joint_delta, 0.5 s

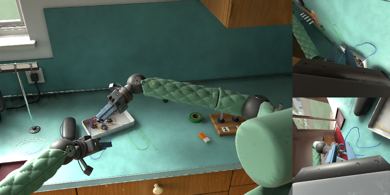R joints 79 12 -77 80 -51 56 11, 774 296 147, -34 84 -42, 45 -25 -86, 28. L joints 82 81 -90 126 111 -26 11, 671 299 85, 46 -74 -49, 45 67 -59, 25. Torso joints 630. Camera -200 372 889, 80 -22 -56, -28 -96 -2

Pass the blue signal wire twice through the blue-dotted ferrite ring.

R500500500499501501499472 L469490582385824357270499
